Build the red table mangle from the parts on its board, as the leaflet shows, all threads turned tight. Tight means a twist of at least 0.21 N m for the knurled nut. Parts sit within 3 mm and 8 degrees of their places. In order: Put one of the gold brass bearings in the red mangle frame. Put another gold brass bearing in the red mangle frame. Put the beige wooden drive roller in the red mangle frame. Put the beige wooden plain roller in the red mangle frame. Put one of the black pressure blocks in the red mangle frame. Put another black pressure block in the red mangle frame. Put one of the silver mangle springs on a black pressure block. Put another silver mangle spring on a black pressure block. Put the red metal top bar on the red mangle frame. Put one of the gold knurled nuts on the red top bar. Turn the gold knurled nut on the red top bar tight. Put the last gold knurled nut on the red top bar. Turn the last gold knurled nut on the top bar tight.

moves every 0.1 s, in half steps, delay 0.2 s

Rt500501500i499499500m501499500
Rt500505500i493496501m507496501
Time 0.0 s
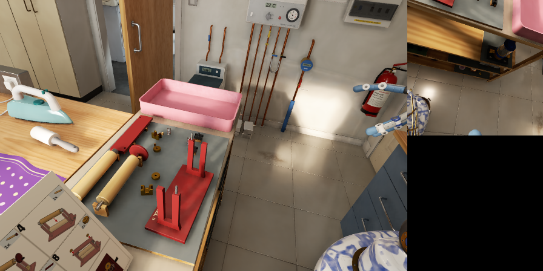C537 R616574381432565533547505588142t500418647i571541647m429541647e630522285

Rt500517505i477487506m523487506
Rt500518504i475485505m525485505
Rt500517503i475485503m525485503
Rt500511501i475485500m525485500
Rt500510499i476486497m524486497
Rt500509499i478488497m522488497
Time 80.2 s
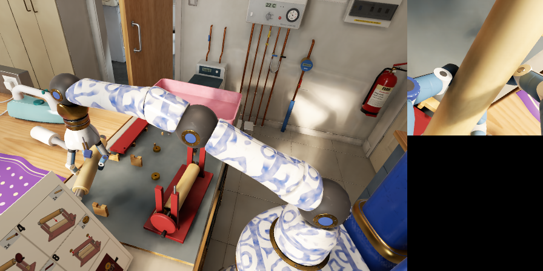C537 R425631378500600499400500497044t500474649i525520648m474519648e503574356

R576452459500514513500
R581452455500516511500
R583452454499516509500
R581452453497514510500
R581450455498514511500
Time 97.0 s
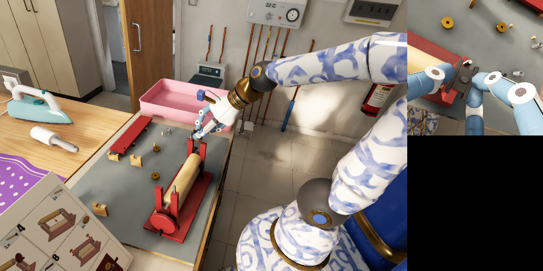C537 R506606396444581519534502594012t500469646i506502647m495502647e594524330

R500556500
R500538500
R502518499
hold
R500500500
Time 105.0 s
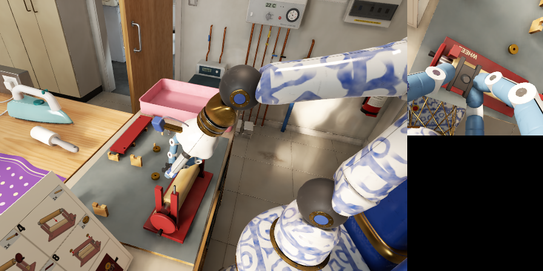C537 R490597348455588516533500594012t500470646i505503647m495503647e597526323

hold
hold
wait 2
R501500502
hold
hold
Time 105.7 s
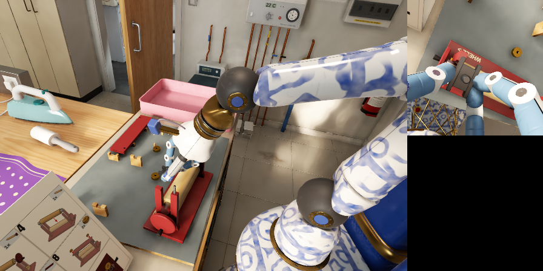C537 R489597347455588515533501595012t500470646i505503647m495503647e596525323

hold
R497522497
R496542495
R497550497501500497500
R499552498
R500562500500500500500
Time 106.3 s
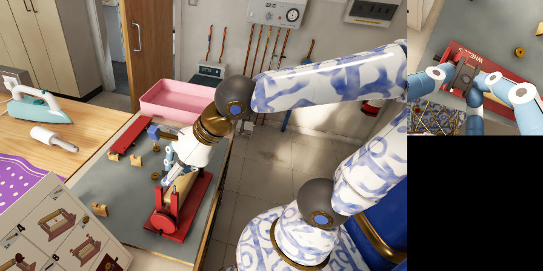C537 R489602346455588515533501595012t500470646i505503647m495503647e595525323

R500568500
R502556499
R500538500
R502518499
hold
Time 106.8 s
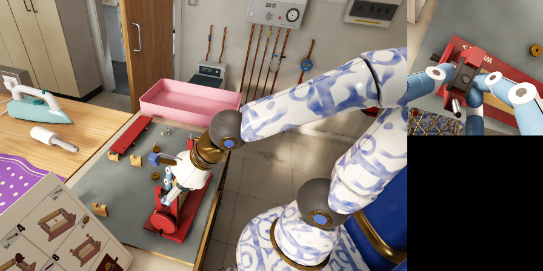C537 R489618346456588515533500594012t500470646i505502647m495502647e588524326

R500500500
hold
hold
Rt500493500i500501499m500501499
Rt500491500i503503500m497502500
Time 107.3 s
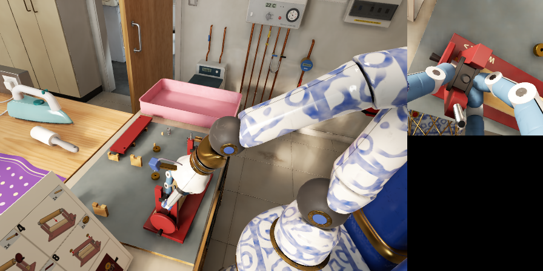C537 R489620346456588515533500594012t500469646i506502647m495502647e587523326

Rt500491500i503503500
Rt500492500i503503500m497503500
Rt500498500m497503500
Rt500501500m497503500
Rm497503500
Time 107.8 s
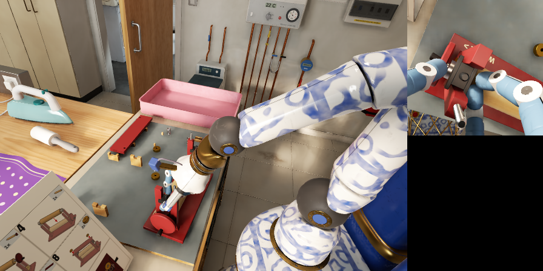C537 R489620346456588515533500594023t500460646i509505647m493504646e586523326

Rt500502500m495503501
Rm495502501
Rm495501502
Rm498499501
Rm502496500
R500498500
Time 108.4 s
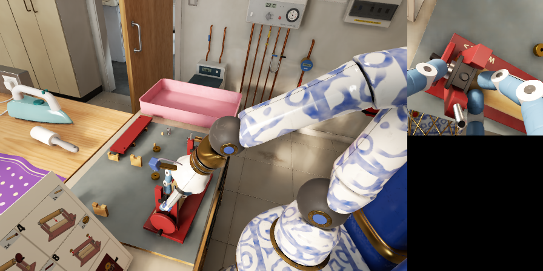C537 R489620346456588515533500594027t500461646i510506647m488507646e586523326

R506478500m503497500
R513452500m502500500
R516430509t500499500m500502500
R514418525501502502500t500498500
R505414547501504502500
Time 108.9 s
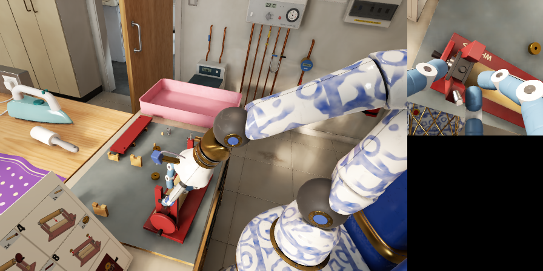C537 R491613346456588515533500594025t500461646i510506647m491504646e591524324

R498416563501504504500
R495420572501504504500
R496424574503504503500
R493438584503506503500
R493456595502506506500
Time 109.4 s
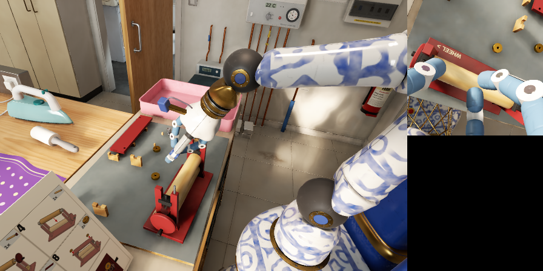C537 R492590361453587517535501594027t500459646i510506647m490506646e598526323

R491482602502506506500
R492506603504506505500
R493528601504504505500
R494542598504504505500
R495552594504506505500
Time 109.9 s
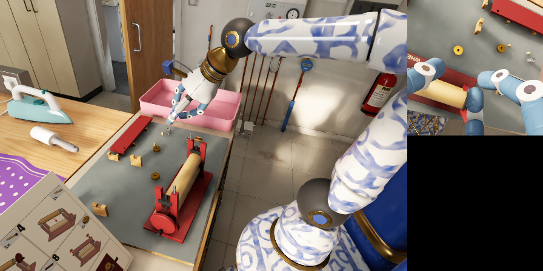C537 R489584388451585521540500592027t500459646i510506647m490506646e590524329

R493560590502506506500
R494566586502504506500
R494568586504504505500
R494568586504504505500
R493568584504504505500
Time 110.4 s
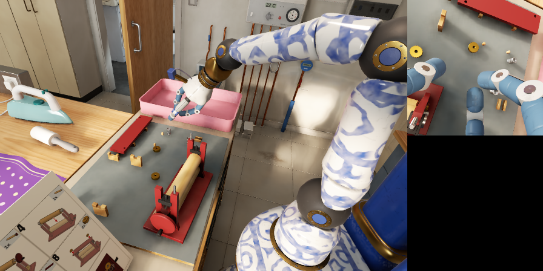C537 R488599413448582524543501590027t500459646i510506647m490506646e575523340

R496568585504504505500
R496568585504506505500
R493568584
R492568582501504504500
R488570571502504506500
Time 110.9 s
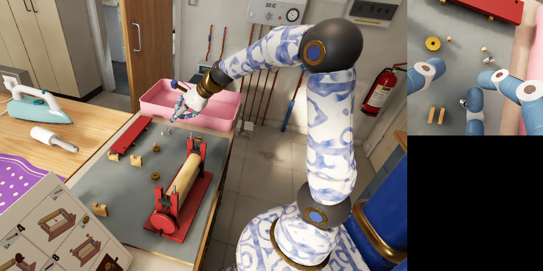C537 R486617436446580528547500589027t500459646i510506647m490506646e558527355

R483568558
R482554537
R485538518
R491518504
hold
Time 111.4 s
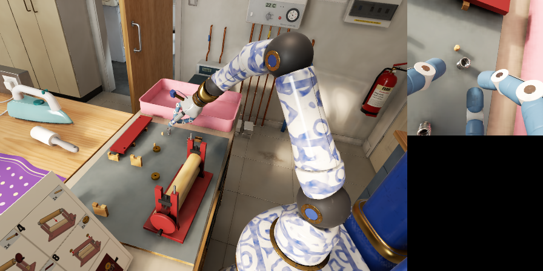C537 R483634452445578530548500588027t500459646i510506647m490506646e548538373

R499500498
hold
hold
hold
R494518507
R488536513
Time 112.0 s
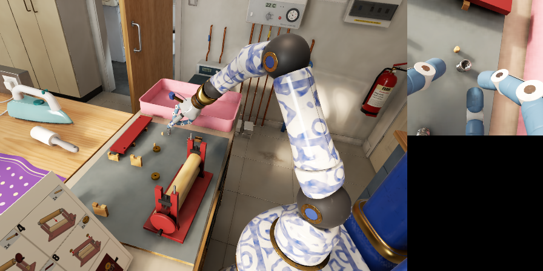C537 R482635452445578530548500588027t500459646i510506647m490506646e547539374

R482544515
R481540513
R484534508
R487526505
R492514501
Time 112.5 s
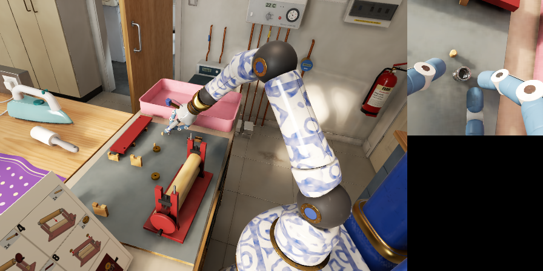C537 R478645455445578530548501588027t500459646i510506647m490506646e544544380

R496502500503502501500
R500498500
R502498499500500500500
R500500500
hold
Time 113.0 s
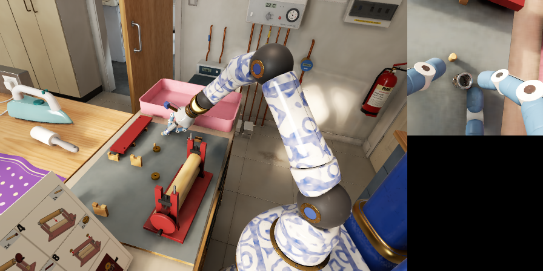C537 R477647456445578531549500587027t500459646i510506647m490506646e543546382

Rt500502500i498499500m502499500
Rt500504500i496498500m504498500
Rt500504500
Rt500504500i496497500m504498500
Rt500504500i496498500m504498500
Rt500504500
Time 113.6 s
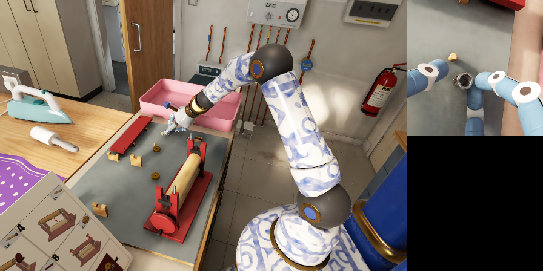C537 R477647456445578531549500587020t500463646i508504647m493504647e543546382

Rt500504500
Rt500504500
Rt500504500
Rt500504500
Rt500504500
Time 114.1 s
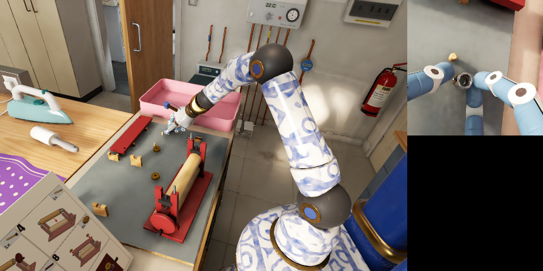C537 R477647456445578531549500587015t500469646i507503648m494503648e543546382

Rt500504500
R500496500t500504500
R500476500t500501500i496498498m504499498
R503456497t500503499i491496496m508496496
R512440481499498498500t500506498i487494493m512494493
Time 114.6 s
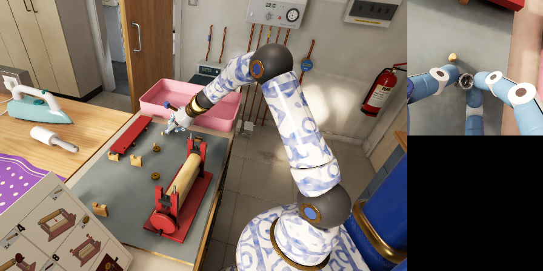C537 R477647456445578531549500587011t500474647i507503648m494503648e543546382

R525434463499496496500t500508496i486493491m514493491
R538434447496496495500t500508497
R544438434495494493500t500508497i486493491
R546442429495494493500i486494492m514493492
R548442429495494493500
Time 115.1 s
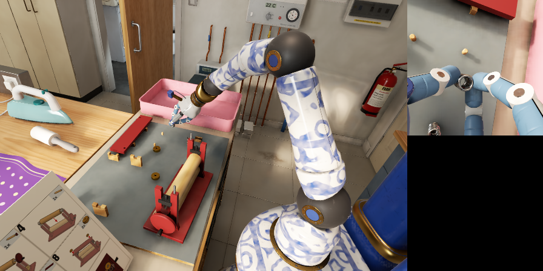C537 R483630447446579528546500589009t500475646i505501647m494502647e548537371

R547442427495492491500
R547442427496492491500
R545444426496494491500
R544446424495494491500
R540450419495492491500
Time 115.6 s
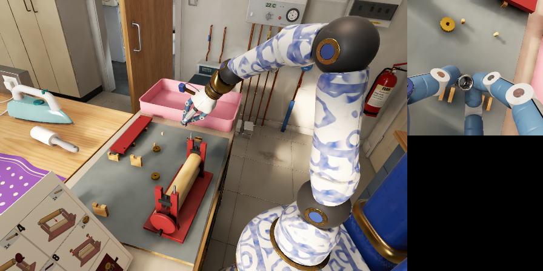C537 R495614427450583523541499591009t500474646i505501647m494501647e562526352

R535452416495492491500
R527458413496492491500
R519468414496494491500
R508480429495494493500
R500492449496496495500
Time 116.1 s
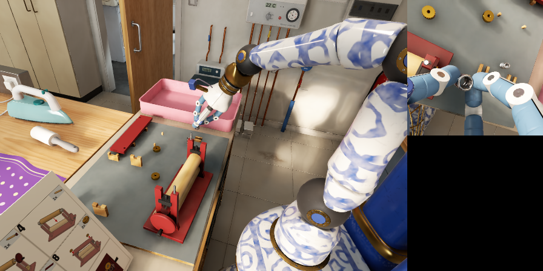C537 R505602405454587518535499594009t500474646i505501647m494501647e583523336

R498498473
Rt500505499i490496494m511496494
hold
hold
R500502500504498505500t500506498
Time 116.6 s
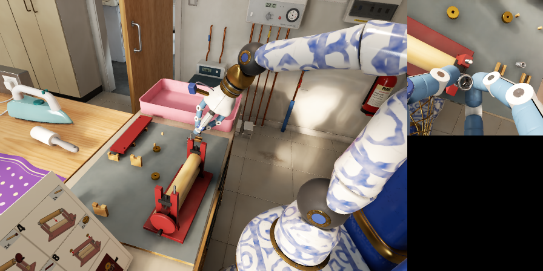C537 R505600396457589515533500594009t500474646i505501647m494501647e589523331

R500504500510498509500
R500510500512498510500
R500520500510500509500
R500536500507500506500
R500546500
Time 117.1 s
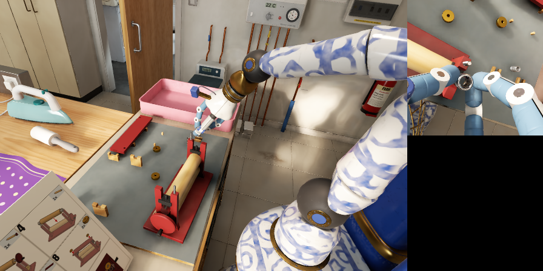C537 R505602396451585520532496595009t500474646i506501647m494502647e592524329

R500542500
R500534500
R500528500
R500522500
R502512499
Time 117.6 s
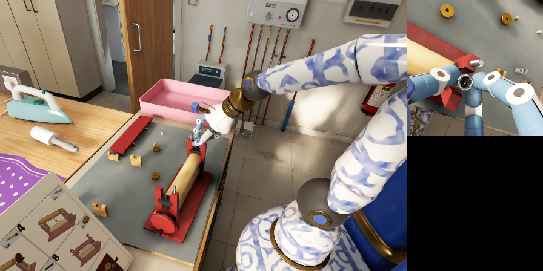C537 R505612396450584522532494595009t500474646i506501647m494502647e590523331

R502504499
R500500500
hold
Rt500495500i502503500m498503500
Rt500496499
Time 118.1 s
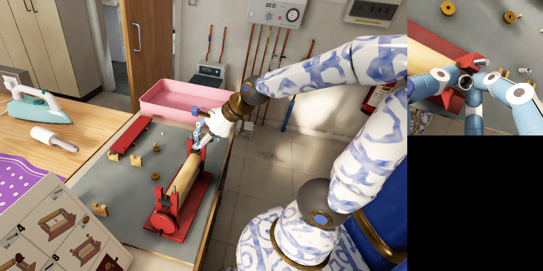C537 R505614396450583522532494595009t500474646i506501647m494502647e589523333

hold
Rt500495500i502502500m498502500
Rt500493501i502502500m498502500
Rt500492501i502502500m497502500
Rt500493501i502502500
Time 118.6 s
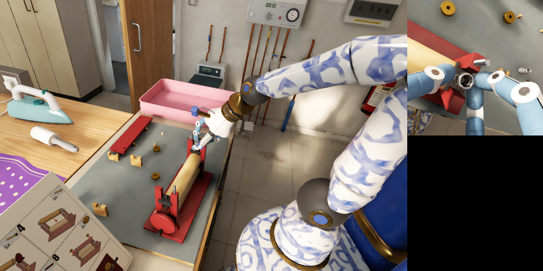C537 R505614396450584522532494595018t500468646i508504647m492505647e589523333

Rt500494500i501501499m499500499
hold
hold
hold
hold
R506480498
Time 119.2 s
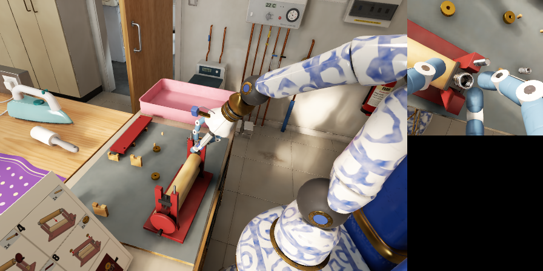C537 R505614396450584522532494595027t500459646i510506646m490506646e589523333

R515460499
R524456506500504500500
R526468518497508499500
R528490541497516497500
R529514560494522496500
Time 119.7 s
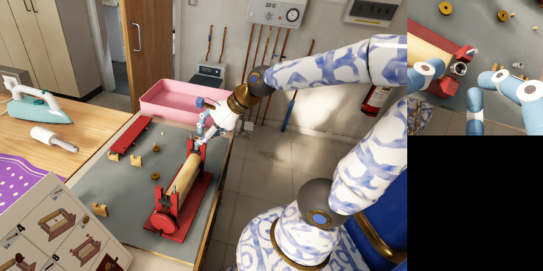C537 R509607397450583523534495594027t500458646i510506646m490506646e594524329

R517532575494526496500
R506542583494530496500
R488548583496532495500
R473550583496532495500
R463552578497532497500
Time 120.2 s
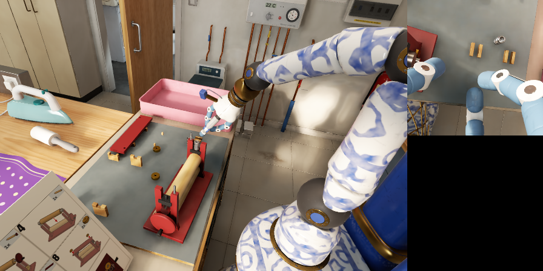C537 R514613415459587528554498584027t500458646i510506646m490506646e583523336

R459552573495530498500
R463554561497524499500
R469556548500516500500
R480546531500508500500
R489532515
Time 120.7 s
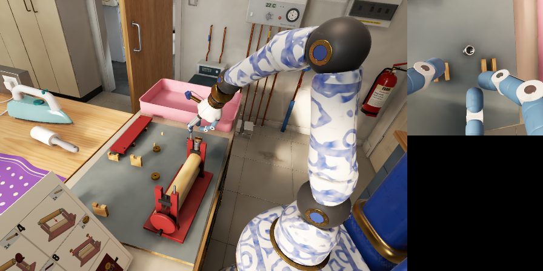C537 R505628434469589533574500568027t500458646i510506646m490506646e560526353

R493516505
hold
hold
hold
hold
R495518504
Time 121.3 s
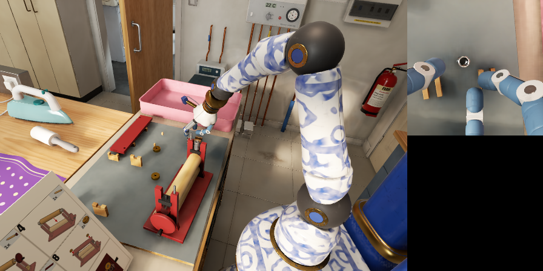C537 R502634437470589534575500566027t500458646i510506646m490506646e553530358

R491538510
R490546512
R490544512
R490538508
R491528504
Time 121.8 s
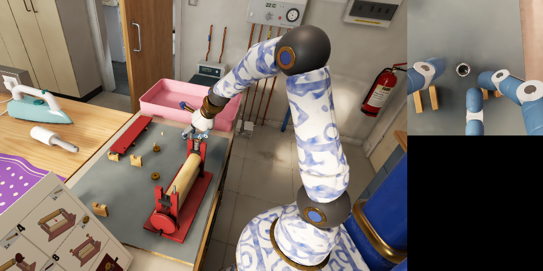C537 R501642439470589534575500566027t500458646i510506646m490506646e550532363

R494514502
R498504501
hold
hold
Rt500502500i498498500m502499500
Rt500505500i496497500m504498500
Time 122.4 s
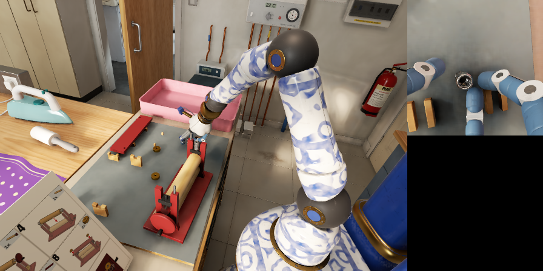C537 R499647441470589534575500566027t500458646i510506646m490506646e547535367

hold
Rt500505500i496498500m504498500
Rt500505500i496498500m504498500
Rt500505500
Rt500505500
Rt500505500
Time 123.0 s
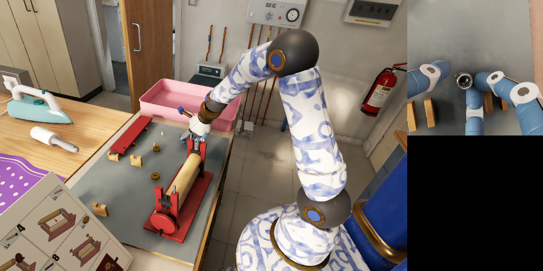C537 R499647440470589534575500566018t500465646i507504647m493504647e547535367

Rt500505500
Rt500505500
Rt500505500
R500496500t500502500
R500478500t500503499i493497496m507497496
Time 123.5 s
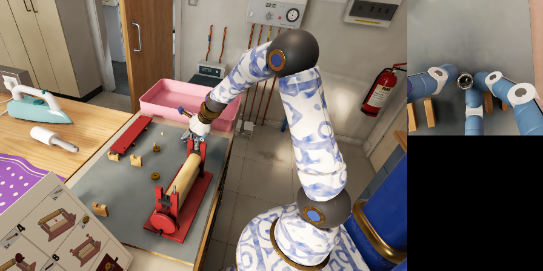C537 R499647440470589534575500566012t500473647i506503648m493503648e547535367

R499454496t500506497i489494493m511494493
R499434485500498500500t500507497i487493492m513493492
R498422471499494498500t500507497
R495416459497490499500t500508497i486493492m514493492
R494416449497488497500
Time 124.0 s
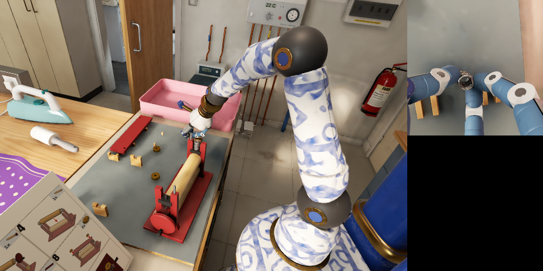C537 R499638439470589534574500567009t500475646i506502647m494502647e549532362

R493416443497488497500
R492416439497488497500
R492422433497486497500
R492432426496484495500
R491442418496484495500
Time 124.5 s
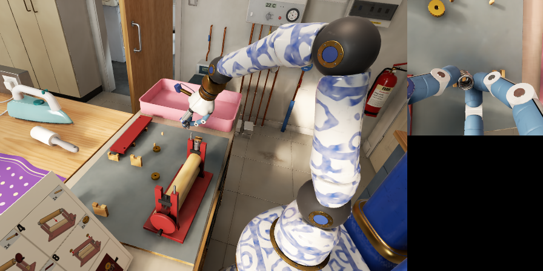C537 R497615425468590529567500574009t500475646i506502647m494502647e562525347

R490452410496486495500
R490464404496486495500
R489474402497484497500
R486484399497484497500
R487490398497484497500
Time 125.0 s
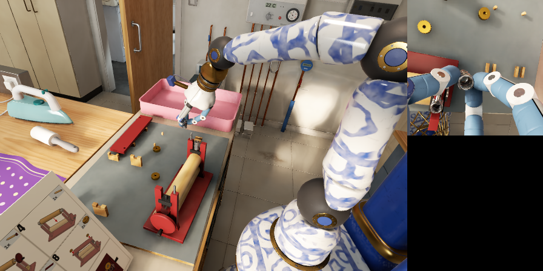C537 R495600402468592523556499583009t500475646i506502647m494502647e577523339

R487496398497486497500
R487502398497486497500
R487506398496486495500
R487506398496486495500
R488506400497486497500
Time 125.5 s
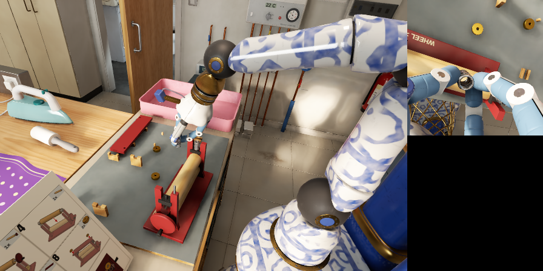C537 R492598375468593517545499589009t500475646i506502647m494502647e586523335

R489504408499486496500
R490502429499490498500
R493502452497494499500
R497502475
hold
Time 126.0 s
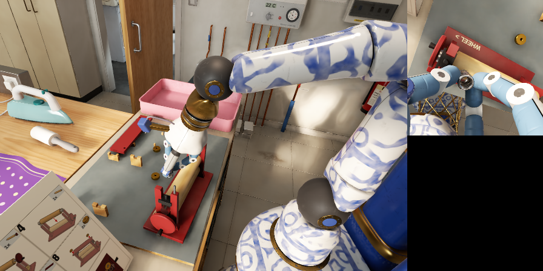C537 R489600350469594512534499594009t500475646i506502647m494502647e588523334

hold
R500500500
hold
R499504498504498505500
R497510497508498510500
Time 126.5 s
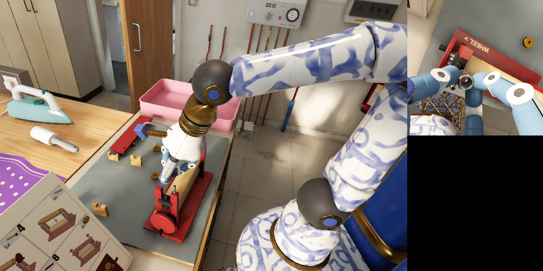C537 R488600346469595511533500594009t500475646i506502647m494502647e587523334

R499522496508500510500
R499534498
R500538500
R500534500
R500520500
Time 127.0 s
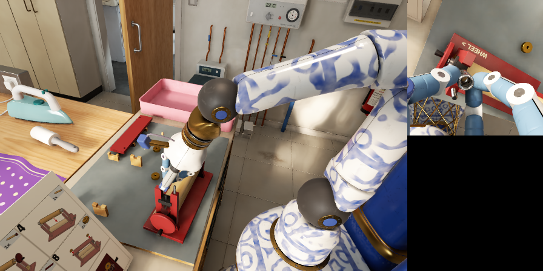C537 R488606346464592515532497595009t500475646i506502647m494502647e589523333

hold
hold
R500500500
R500500500503500501500
R500502500504500500500
R499504498506500498500
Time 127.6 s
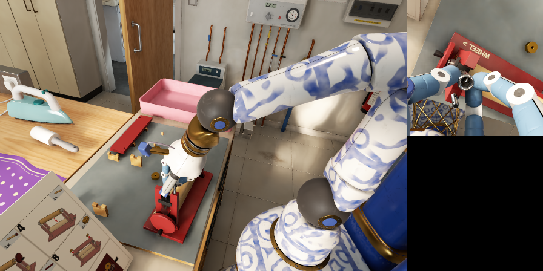C537 R488609346464592515533497595009t500475646i506502647m494502647e587523333

R499510498
R500518500502500499500
R501520502
R500518500
R499510498
